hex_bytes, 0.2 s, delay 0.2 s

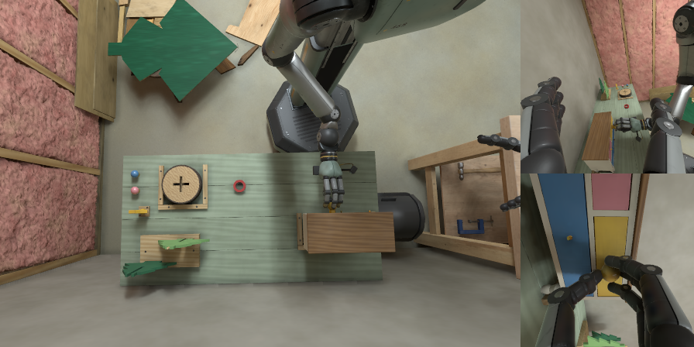R 247 1046 5, 2 0 -100, 8 -100 1, 22, tips 0 -15 143, 23 6 142, 0 25 148, -23 6 143. L 507 632 74, -99 7 -13, -10 32 94, 126, tips 0 76 145, 23 -74 147, 0 -74 147, -23 -74 147. Base. Camera 1190, 0 99 10, 100 0 0

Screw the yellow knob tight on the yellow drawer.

8037FC7FC7FD8018C3F2C800800800800800800800800800800800800800800800800800800000800800800800800800800800800800800800800800800
